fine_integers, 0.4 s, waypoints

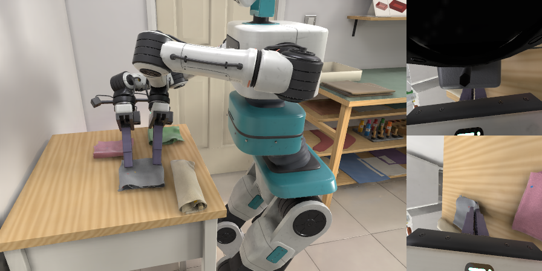R 450 58 829, -8 61 -79, 12 -78 -61, 5. L 369 48 829, 4 63 -78, 22 -77 -61, 4. Base. Camera 292 841 1270, -7 -91 -41, -100 8 0
45049,5778,82883,-24758,-1803,500,506,36854,4784,82855,-24548,-2523,-1492,447,0,0,0

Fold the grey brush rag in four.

45207,4878,82296,-24431,-1787,509,674,36998,3859,82293,-24170,-2505,-1513,670,5,1,0
